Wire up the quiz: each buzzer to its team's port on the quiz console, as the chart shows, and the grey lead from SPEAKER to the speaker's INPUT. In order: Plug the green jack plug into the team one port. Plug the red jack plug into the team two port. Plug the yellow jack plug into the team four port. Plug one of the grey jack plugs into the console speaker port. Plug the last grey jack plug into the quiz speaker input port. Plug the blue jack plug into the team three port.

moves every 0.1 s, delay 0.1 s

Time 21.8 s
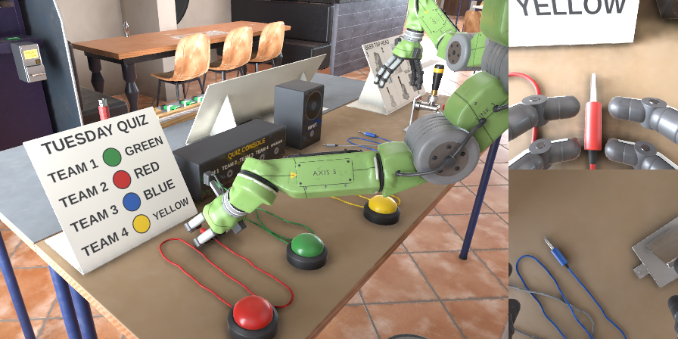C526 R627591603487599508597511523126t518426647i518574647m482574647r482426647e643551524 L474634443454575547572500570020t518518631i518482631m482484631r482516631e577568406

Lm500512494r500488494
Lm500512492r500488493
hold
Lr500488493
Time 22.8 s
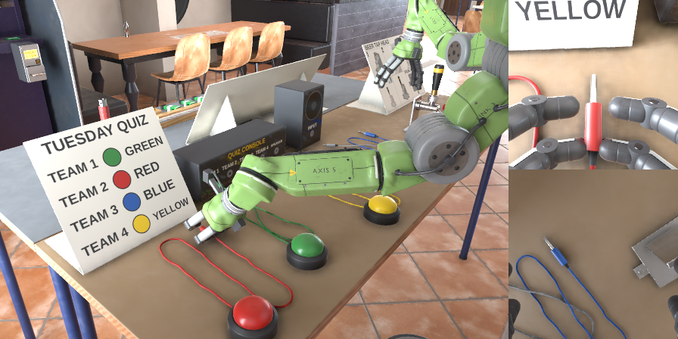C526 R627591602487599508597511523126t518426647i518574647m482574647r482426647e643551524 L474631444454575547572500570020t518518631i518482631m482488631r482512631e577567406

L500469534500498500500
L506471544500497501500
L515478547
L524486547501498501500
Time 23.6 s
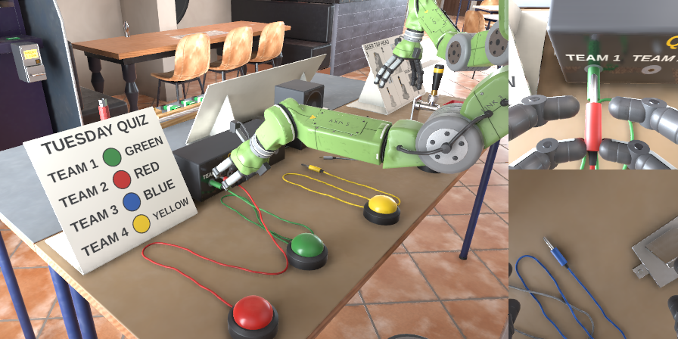C526 R627591603487599508597511523126t518426647i518574647m482574647r482426647e643551524 L488618478450575544567501574020t518518631i518482631m482488631r482512631e582563406

L519514528
L512516519
L507513512
L503507506
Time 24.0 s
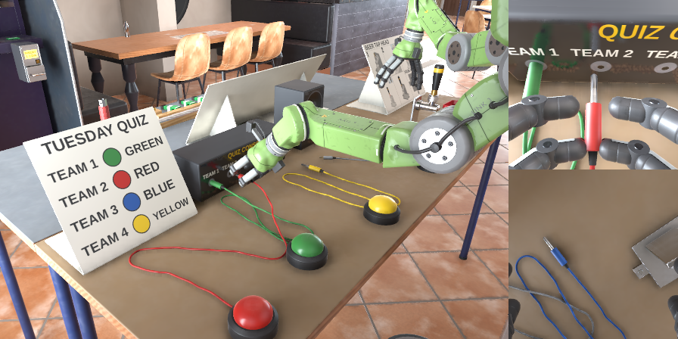C526 R627592603487599508597511523126t518426647i518574647m482574647r482426647e643551524 L496623489450575544566501575020t518518631i518482631m482488631r482512631e581564407

L501502501
hold
hold
hold
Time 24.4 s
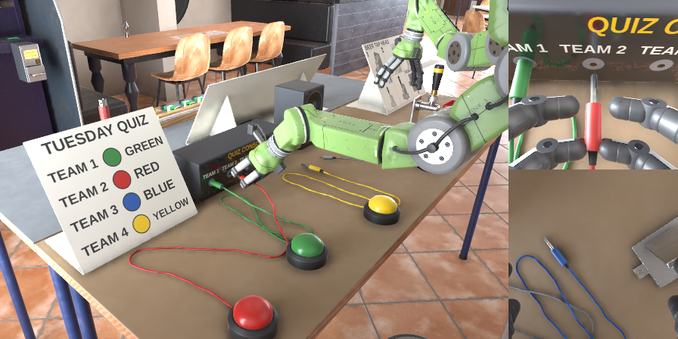C526 R627591603487599508597511523126t518426647i518574647m482574647r482426647e643551524 L496624490450574544566500575020t518518631i518482631m482488631r482512631e580565407

L498500500
L496500501
L496499502
L496499502
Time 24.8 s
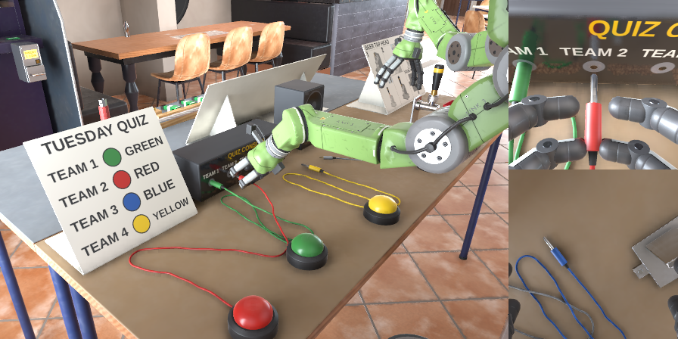C526 R627591603487599508597511523126t518426647i518574647m482574647r482426647e643551524 L495625491450574544566500575020t518518631i518482631m482488631r482512631e580565408

L496500502
L495500502
L494499504
L492499506
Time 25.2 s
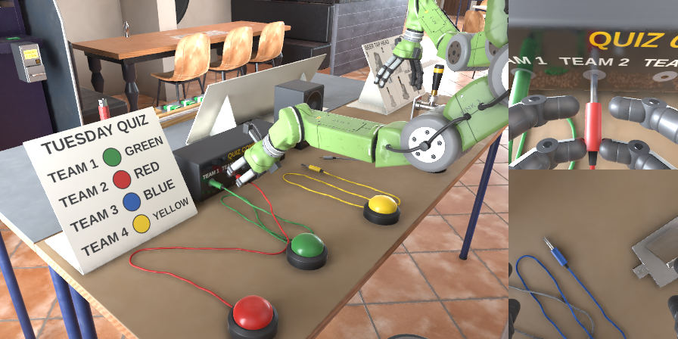C526 R627591603487599508597511523126t518426647i518574647m482574647r482426647e643551524 L493625492450574544566500575020t518518631i518482631m482488631r482512631e578565410

L491498507
L491499506
L493497505
hold
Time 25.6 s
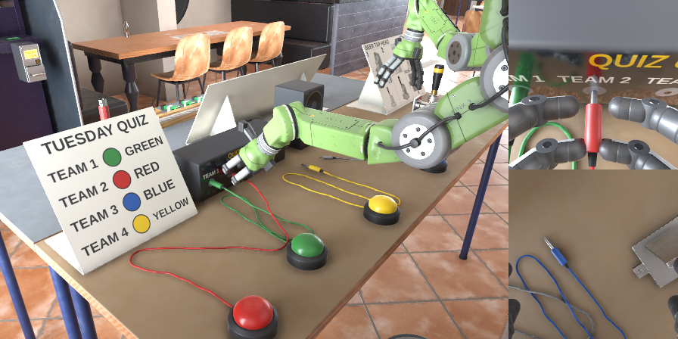C526 R628591602487599508597511523126t518426647i518574647m482574647r482426647e643551524 L490625495450575544566500575020t518518631i518482631m482488630r482512631e575565413

L498498501
hold
Lm500509495r500491495
Lm500503499r500497499
L499499500m500499500r500500501
L500499499t500501500i500499500r500501500
L502499497t500501500i500501500
L506500494t500501500
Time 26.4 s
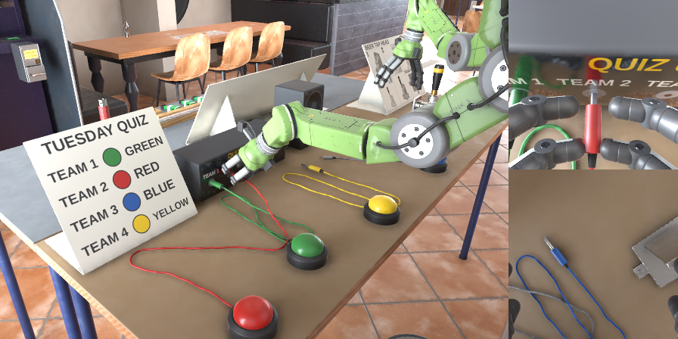C526 R627591603487599508597511523126t518426647i518574647m482574647r482426647e643551524 L490625495450574544566500575021t518519631i518482631m482486630r482514631e575565413

L508500492t500499500
L506500493t500499500
Lm500497500r500503500
Lt500499500
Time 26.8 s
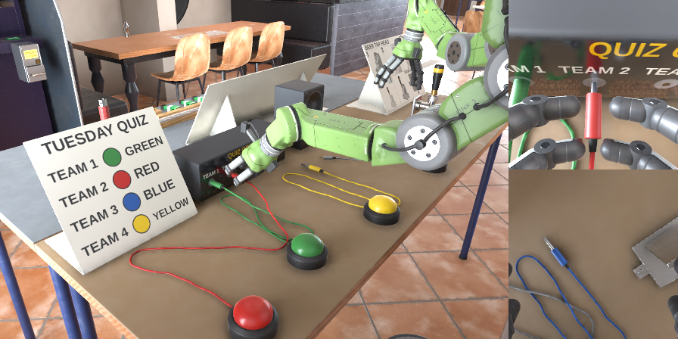C526 R627591603487599508597511523126t518426647i518574647m482574647r482426647e643551524 L492625493450574544566500575019t518518631i518483630m482486630r482514630e577565411

hold
Lm500507502r500493502
L501499499m500509499r500491499
L501499499m500510497r500490497
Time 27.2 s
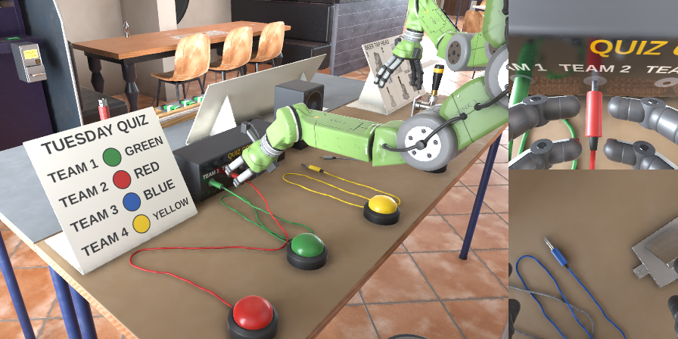C526 R627592603487599508597511523126t518426647i518574647m482574647r482426647e643551524 L492625493450574544566500575018t518517631i518483630m482485631r482515631e577565411

Lm500511495r500489495
Lm500511494r500489494
Lm500511492r500488492
hold
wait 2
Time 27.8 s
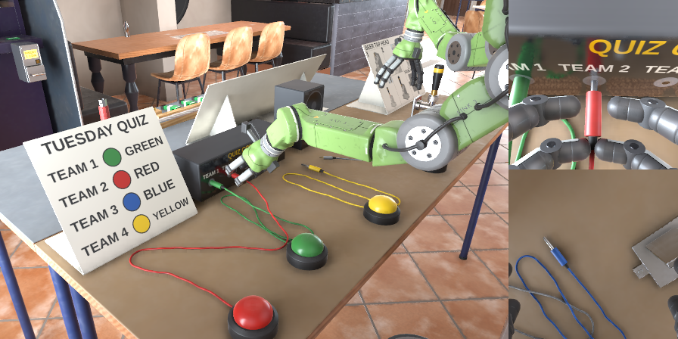C526 R627591603487599508597511523126t518426647i518574647m482574647r482426647e643551524 L492625493450574544566500575018t518517631i518483630m482491630r482509631e577565411

Lm500512493
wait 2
L498499501
L496499503
L493499505
L491498506
L490497507
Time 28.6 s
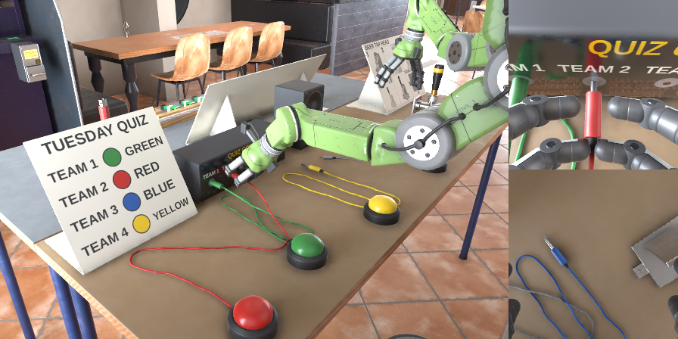C526 R628591602487599508597511523126t518426647i518574647m482574647r482426647e643551524 L492625493450575544566500575018t518517631i518483630m482491630r482510630e576565412

L489497509
L488498510
L489498508
L492497506
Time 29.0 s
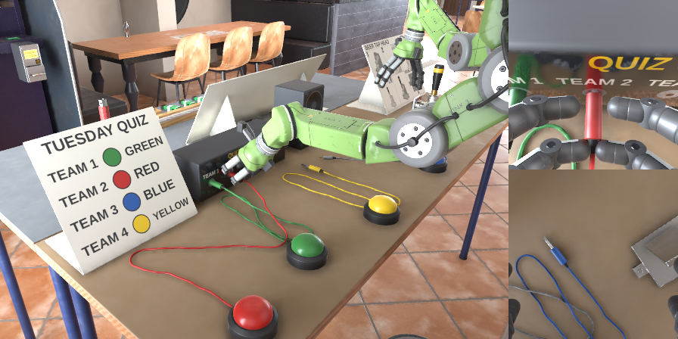C526 R628591602487599508597511523126t518426647i518574647m482574647r482426647e643551524 L489625495450575544566500575018t518517631i518483630m482491629r482510629e574565414

L493496505
L497496502
L501497498
L503498496
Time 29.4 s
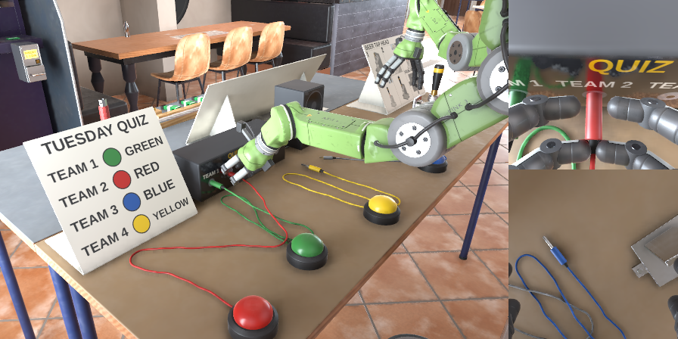C526 R628591602487599508597511523126t518426647i518574647m482574647r482426647e643551524 L490625495450575544566500575018t518517631i518483630m482491629r482510629e574565414

L505498495
hold
hold
hold
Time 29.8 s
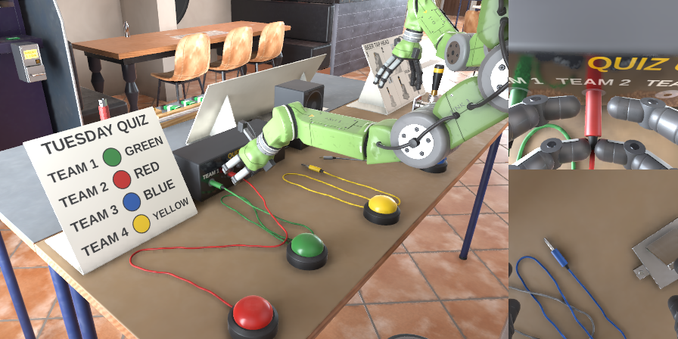C526 R627592603487599508597511523126t518426647i518574647m482574647r482426647e643551524 L490625495450574544566500575018t518517631i518483630m482491631r482509630e575565412

L502500497
R500498498 Lt500499500m500494499r500506500
R501491498503499500500 L502500497t500505500i500495500m500484500r500516500
R503482497506499501500 L503498496t500510501i500491500m500477499r500523500
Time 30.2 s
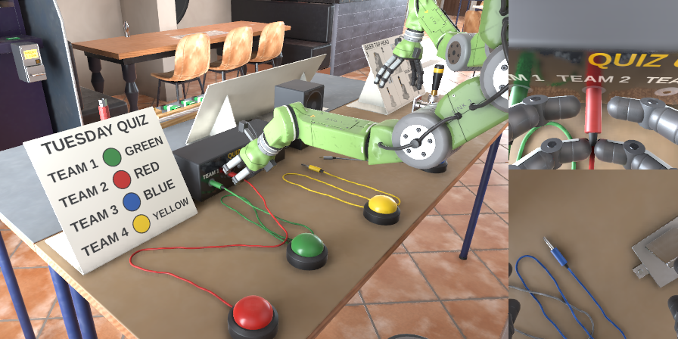C526 R627591603487599508597511523126t518426647i518574647m482574647r482426647e643551523 L491625494450574544566500575018t518517631i518483630m482490629r482510629e576565412

R505471495510498502500 L504490495i500491500m500485500r500515500
R505462494514498503500 L502482492m500494500r500505500
R506456494516497503500 L493478482m500501501
R507454495516497503500 L482477471t500500499
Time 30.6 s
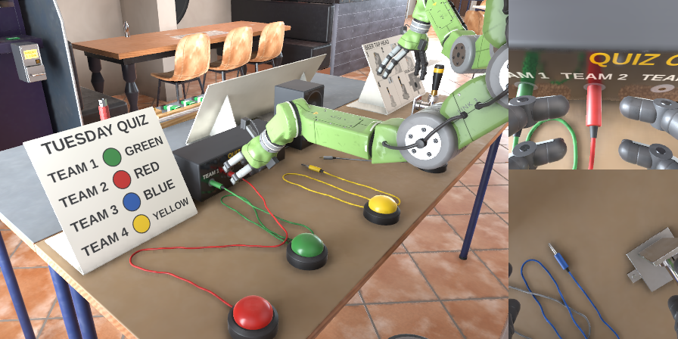C526 R629581602484596521596510527126t518426647i518574647m482574647r482426647e645551518 L492621493450574544566500575036t518527632i518474631m482472630r482528630e577564410

R507453495516497503500 L474479463
R506454495517497503500 L469483459
R506454494517497503500 L466486457
R507454494516497503500 L466491456
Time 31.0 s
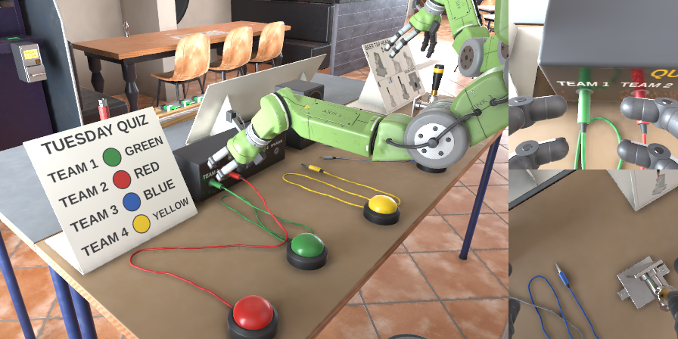C526 R632559600478586546594506534126t518426647i518574647m482574647r482426647e647552511 L480612477450574545567500575037t518527631i518473631m482474631r482527630e577562408

R507456495515497503500 L466492456
R506461496514497503500 L467493457
R505471497511498502500 L468494459
R504480497507498501500 L471494462
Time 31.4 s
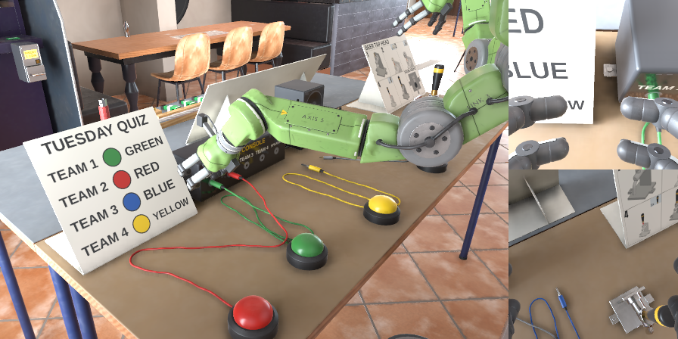C526 R634543599474575560592502538126t518426647i518574647m482574647r482426647e649552509 L468609461450574545567500574037t518527631i518473631m482474631r482527630e572561409

R502489498504499501500 L478495470
L485497479
L493498489
L498499496
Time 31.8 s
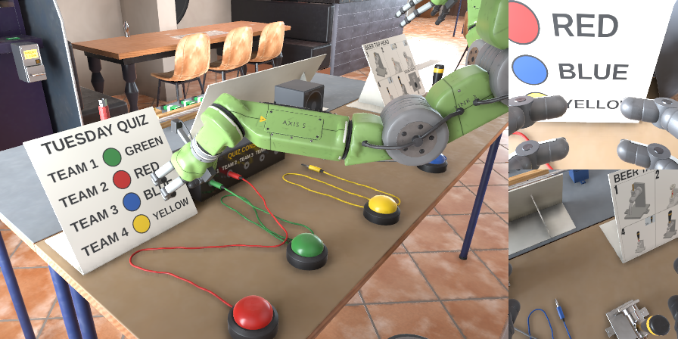C526 R635537599472570565592500539126t518426647i518574647m482574647r482426647e650552509 L458608449450574545567500574037t518527631i518473631m482474631r482527630e565560408

L500499499500499500500
hold
hold
hold
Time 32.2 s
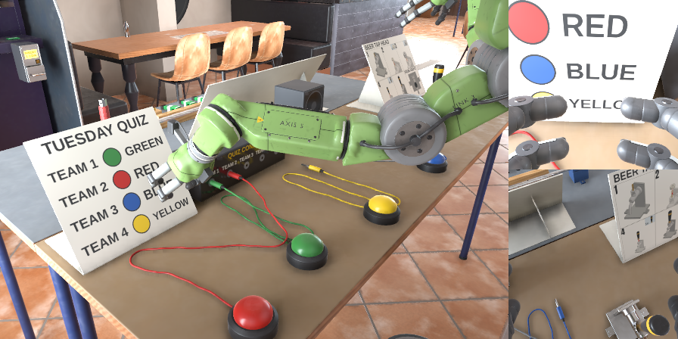C526 R635538599472571565592500539126t518426647i518574647m482574647r482426647e650552509 L457607448450574544566500575037t518527631i518473631m482474631r482527630e564560408

hold
hold
R501499498
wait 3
B500498500
B499493500
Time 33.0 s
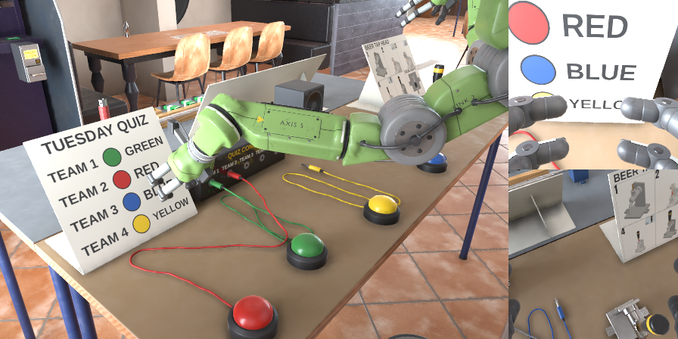C526 R635537599472571565592500539126t518426647i518574647m482574647r482426647e650552509 L457607448450574544566500575037t518527631i518473631m482474631r482527630e565560408

L501499500 B497486500
B496478500
B495470501
B494462501
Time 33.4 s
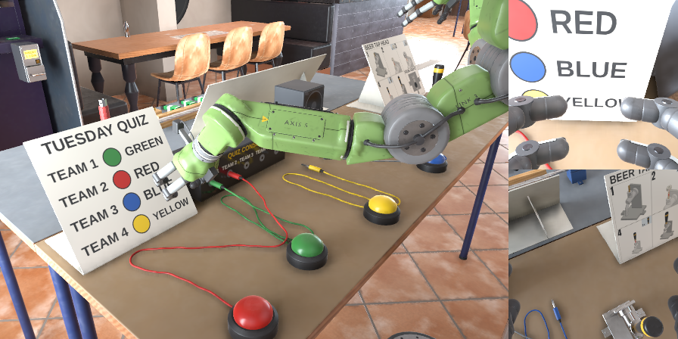C526 R639537602472570565592500539126t518426647i518574647m482574647r482426647e656552514 L462608452450574544566499575037t518527631i518473631m482474631r482527630e571560413

B493455501
B492450500
B491446501
B490441501
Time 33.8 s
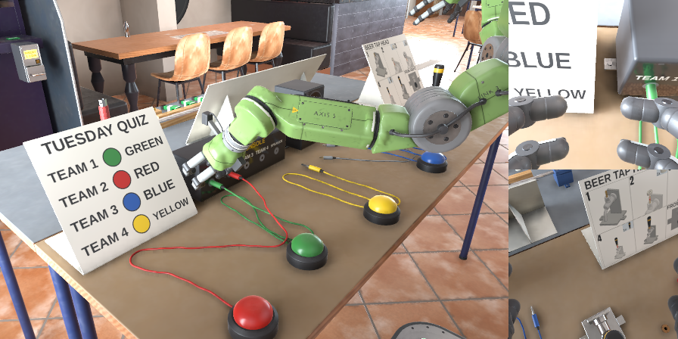C526 R654537615472571565592500540126t518426647i518574647m482574647r482426647e672552527 L477608464450574544566500575037t518527631i518473631m482474631r482527630e587560426

B489437501
B489434501
R503500501 B489433501
B489432501
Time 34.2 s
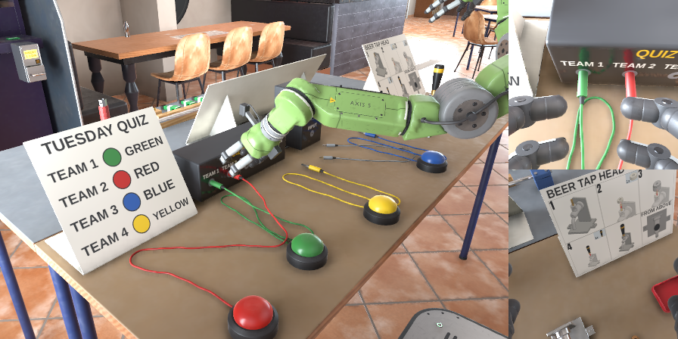C526 R671537629472570565592500540126t518426647i518574647m482574647r482426647e687552540 L495608478450574544566500575037t518527631i518473631m482474631r482527630e603560439

B488432501
B489433501
B489436501
B490439501
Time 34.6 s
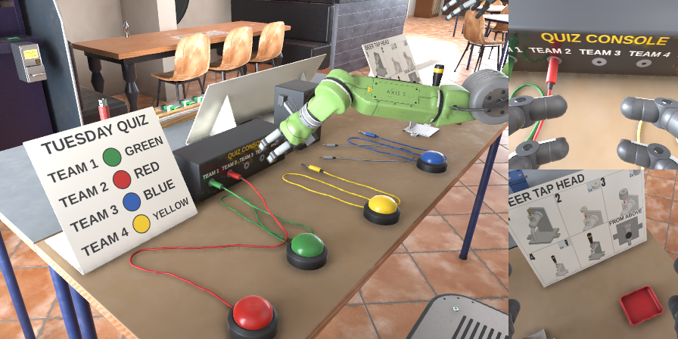C526 R694538648471571565592500540126t518426647i518574647m482574647r482426647e709552558 L517607496450575544565500576037t518527631i518473631m482474631r482527630e625560457

B490442501
B491447501
B492453500
B493458500
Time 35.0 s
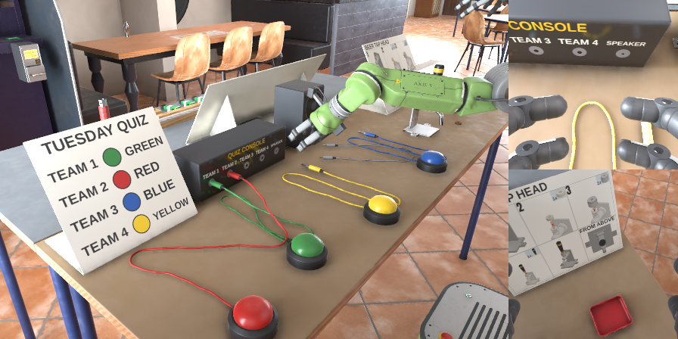C526 R714538666471571565591500540126t518426647i518574647m482574647r482426647e732552577 L538607513449574543565500576037t518527631i518473631m482474631r482527630e647560475

B494465501
B496473501
B497481500
B498488500
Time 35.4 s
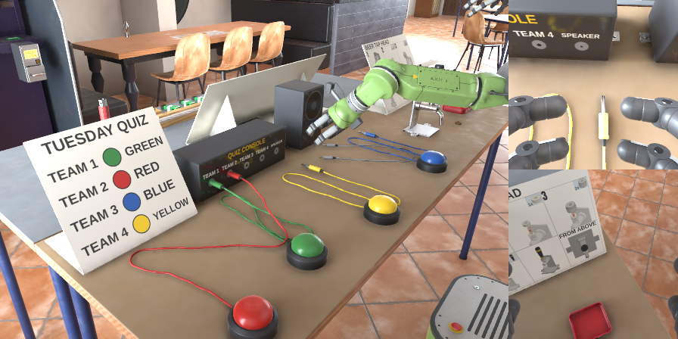C526 R724538674471571565591501541126t518426647i518574647m482574647r482426647e739552584 L548607521449574543565500576037t518527631i518473631m482474631r482527630e655560482

hold
hold
hold
hold
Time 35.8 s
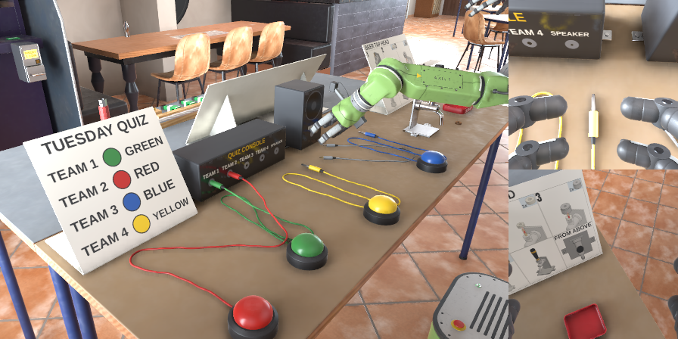C526 R726537675471571565591500541126t518426647i518574647m482574647r482426647e742552586 L550607522449574543565500576037t518527631i518473631m482474631r482527630e658560484

hold
hold
R502501500 L501500500
R501506499e500507500 L501506499e500507500
